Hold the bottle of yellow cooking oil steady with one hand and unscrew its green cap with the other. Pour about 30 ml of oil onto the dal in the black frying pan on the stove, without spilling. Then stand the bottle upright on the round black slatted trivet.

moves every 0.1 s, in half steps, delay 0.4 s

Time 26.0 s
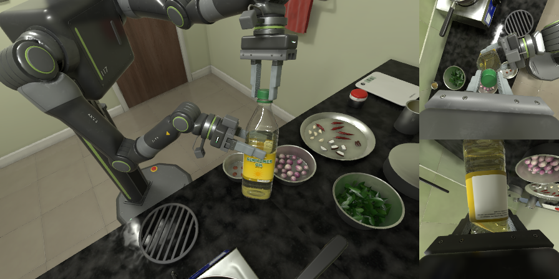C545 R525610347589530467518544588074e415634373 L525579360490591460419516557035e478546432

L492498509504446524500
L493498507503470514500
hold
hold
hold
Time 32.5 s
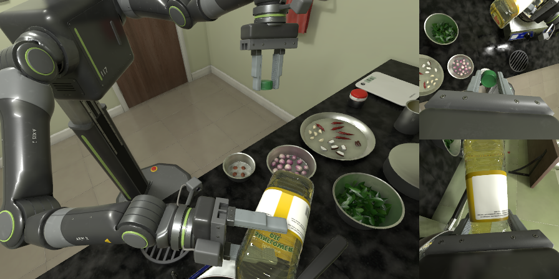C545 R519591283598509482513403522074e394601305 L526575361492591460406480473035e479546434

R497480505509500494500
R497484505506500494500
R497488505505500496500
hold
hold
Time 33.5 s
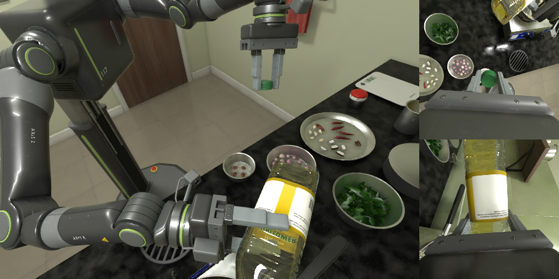C545 R519586283598505483507401510074e394600304 L526575361492591460406480473035e479546434

hold
hold
R494494506
R494498506496500499500
R497504505492500502500
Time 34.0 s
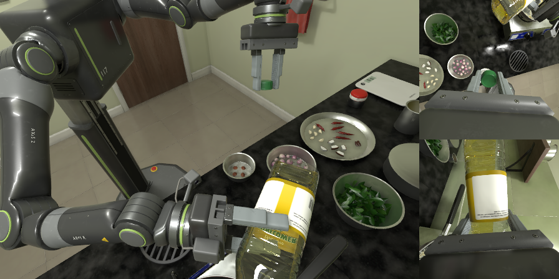C545 R519586283598505483507401510074e394600304 L526575361492591460406480473035e479546434

R497510505490500505500
R495512504490500505500
R495508504491500503500
R495504504493500503500
R496500507497500501500
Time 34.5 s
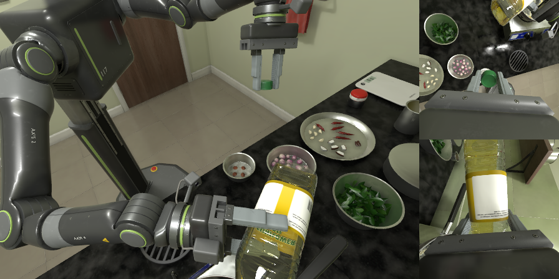C545 R519588283598506483509401515074e394600304 L526575362492591460406480473035e479546434

R496496507
hold
hold
hold
hold
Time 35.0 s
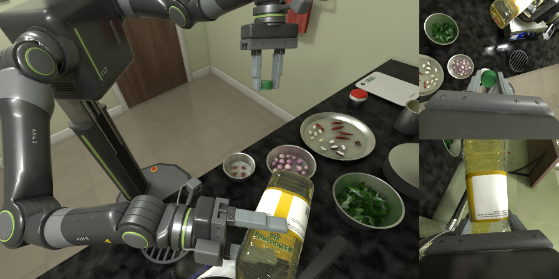C545 R519591283598509483513403522074e394601305 L526575362492591460406480473035e479546434

hold
hold
hold
hold
hold
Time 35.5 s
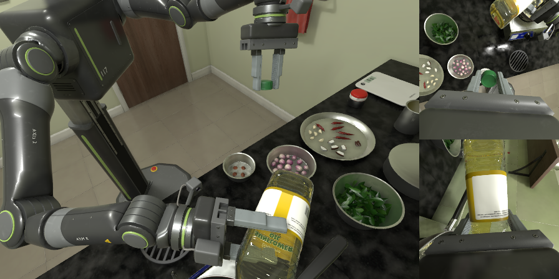C545 R519591283598509483513403522074e394601305 L526575361492591460406480473035e479546434

hold
hold
hold
hold
hold
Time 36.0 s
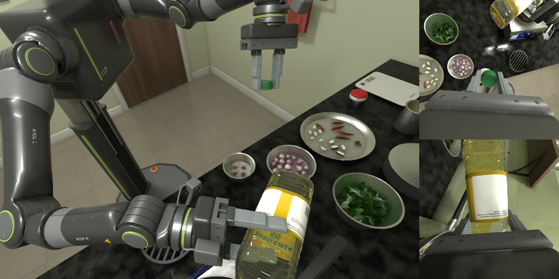C545 R519591283598509483513403522074e394601305 L526575361492591460406480473035e479546434

hold
hold
hold
hold
hold
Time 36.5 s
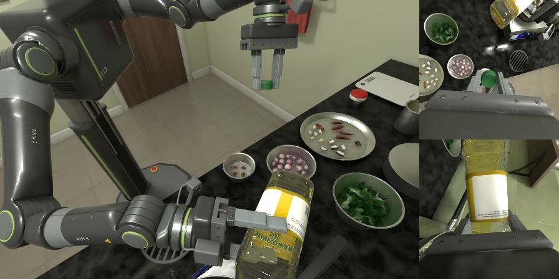C545 R519591283598509483513403522074e394601305 L526575361492591460406480473035e479546434

hold
hold
hold
hold
hold
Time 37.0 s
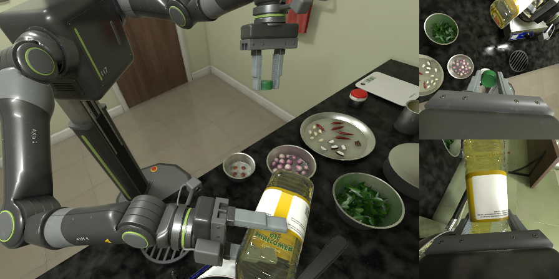C545 R519591283598509483513403522074e394601305 L526575361492591460406480473035e479546434

hold
hold
hold
hold
hold
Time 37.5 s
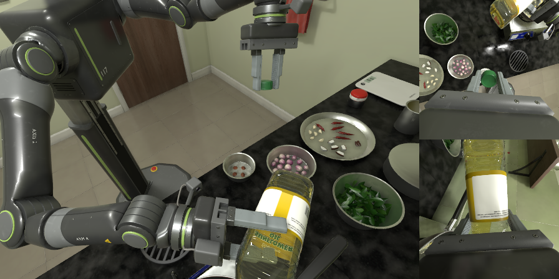C545 R519591283598509483513403522074e394601305 L526575361492591460406480473035e479546434

hold
hold
hold
hold
hold
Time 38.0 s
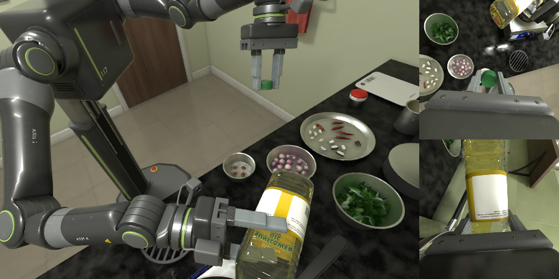C545 R519591283598509483513403522074e394601305 L526575361492591460406480473035e479546434

hold
hold
hold
hold
hold
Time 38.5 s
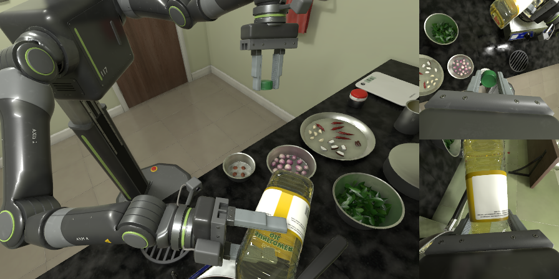C545 R519591283598509483513403522074e394601305 L526575361492591460406480473035e479546434

hold
hold
hold
hold
hold
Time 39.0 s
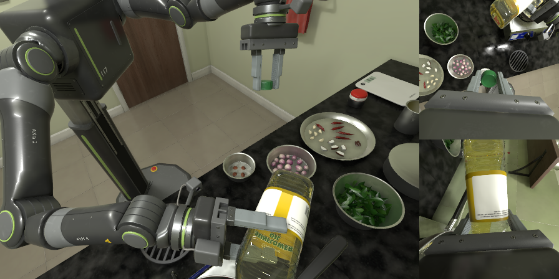C545 R519591283598509483513403522074e394601305 L526575361492591460406480473035e479546434

hold
hold
hold
hold
hold
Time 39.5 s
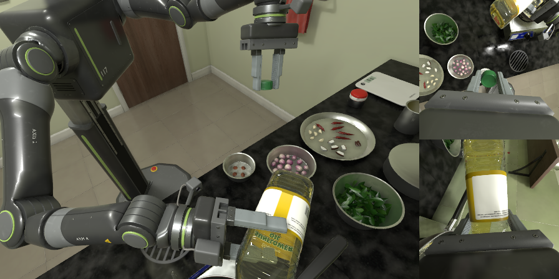C545 R519591283598509483513403522074e394601305 L526575361492591460406480473035e479546434

hold
hold
hold
hold
hold
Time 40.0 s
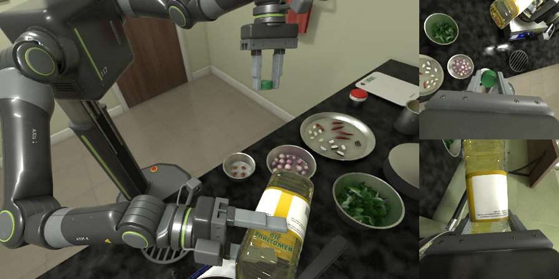C545 R519591283598509483513403522074e394601305 L526575361492591460406480473035e479546434

hold
hold
hold
hold
hold
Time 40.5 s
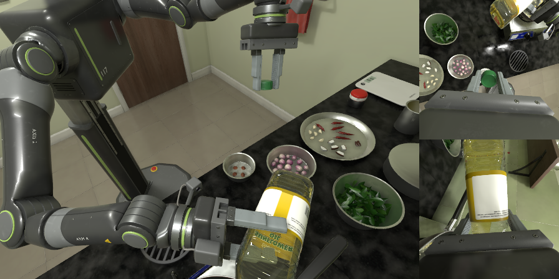C545 R519591283598509483513403522074e394601305 L526575361492591460406480473035e479546434

hold
hold
hold
hold
hold
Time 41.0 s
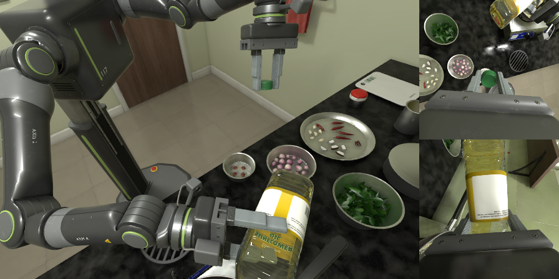C545 R519591283598509483513403522074e394601305 L526575361492591460406480473035e479546434

hold
hold
hold
hold
hold
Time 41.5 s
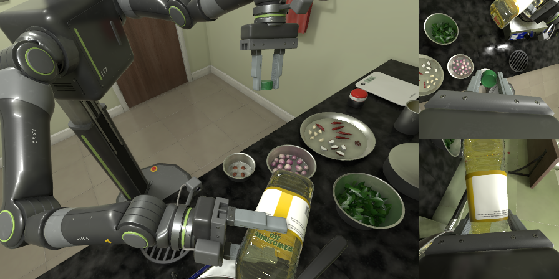C545 R519591283598509483513403522074e394601305 L526575361492591460406480473035e479546434

hold
hold
R497488505505500496500
R497482505509500494500
R497478505510500492500
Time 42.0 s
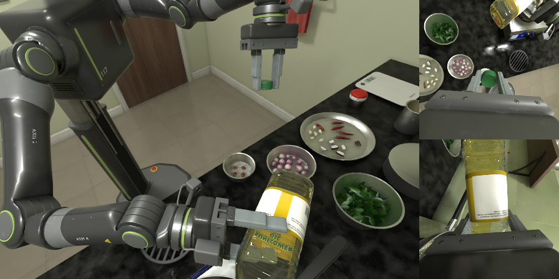C545 R519591283598509483513403522074e394601305 L526575361492591460406480473035e479546434

R496476507512500493500
R496478507512500493500
R497480505509500494500
R497486505506500494500
R497488505
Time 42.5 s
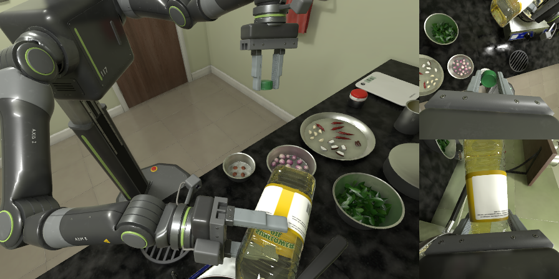C545 R519588283598507483510402516074e394601305 L526575362492591460406480473035e479546434

hold
hold
hold
hold
hold
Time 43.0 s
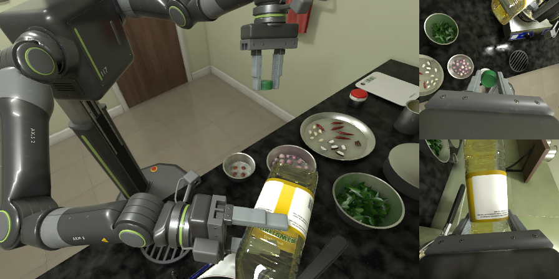C545 R519586283599505484507401510074e394600304 L526575361492591460406480473035e479546434

hold
hold
hold
hold
hold
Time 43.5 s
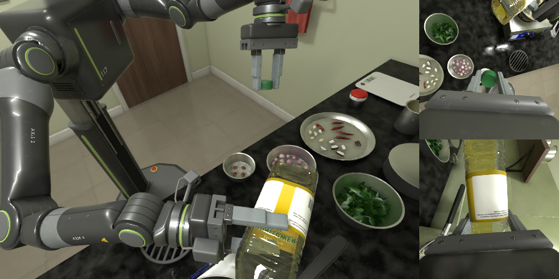C545 R519586283599505484507401511074e394599304 L526575362492591460406480473035e479546434

R497500505497502501500
R497506505493502503500
R494508506491500503500
R495510504490498505500
R495508504491500503500
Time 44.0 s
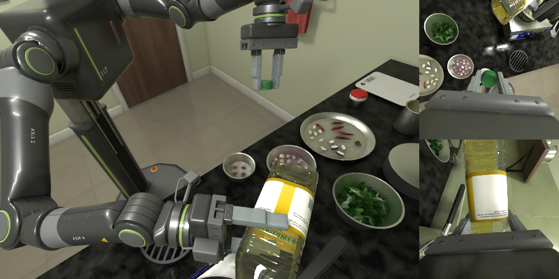C545 R519586283598505483507401511074e394599304 L526575362492591460406480473035e479546434

R495504504492500502500
hold
R497496505
hold
hold
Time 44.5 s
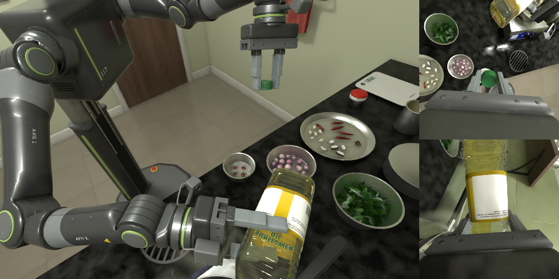C545 R519590283598509482512403521074e394601305 L526575361492591460406480473035e479546434

hold
hold
hold
hold
hold
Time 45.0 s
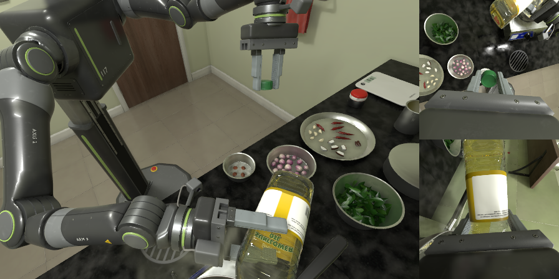C545 R519591283598509483513403522074e394601305 L526575361492591460406480473035e479546434

hold
hold
hold
hold
hold
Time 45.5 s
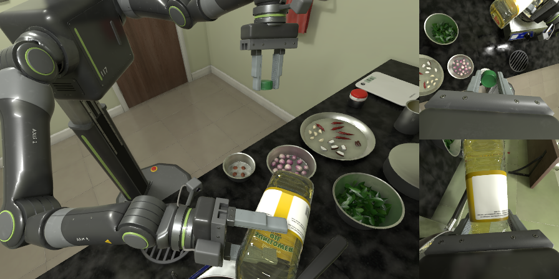C545 R519591283598509483513403522074e394601305 L526575362492591460406480473035e479546434

hold
hold
hold
hold
hold
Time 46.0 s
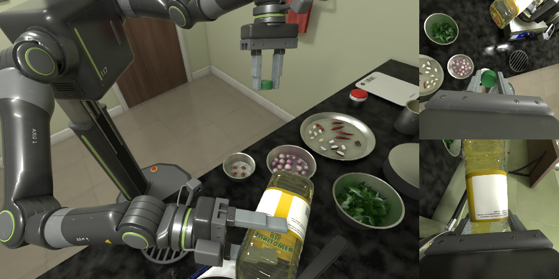C545 R519591283598509483513403522074e394601305 L526575362492591460406480473035e479546434

hold
hold
hold
hold
hold
